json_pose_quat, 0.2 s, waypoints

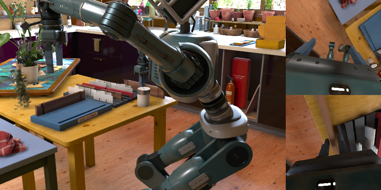R 190 -576 48, 0 0 -100, 67 75 0, 26. L 482 196 330, 0 0 -100, 0 -100 0, 110. Base. Camera 184 1298 564, 0 -96 -29, -100 0 0
{"right": {"position": [0.190, -0.576, 0.048], "rotation": [0.001, 0.357, 0.934, 0.002], "gripper": 0.026}, "left": {"position": [0.482, 0.196, 0.330], "rotation": [0.000, 1.000, 0.000, 0.000], "gripper": 0.110}, "base": [0.000, 0.000, 0.000]}

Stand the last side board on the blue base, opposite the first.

{"right": {"gripper": 0.000}}
